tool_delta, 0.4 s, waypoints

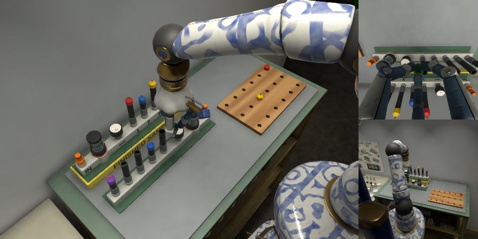R -15 594 471, 0 100 0, -96 0 -29, 14, tips 0 -14 146, 13 7 146, -14 8 146. Base. Camera 770, -1 77 64, 100 1 0

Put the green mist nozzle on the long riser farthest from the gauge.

R538617484499500500486t500514492i481490488m519489488
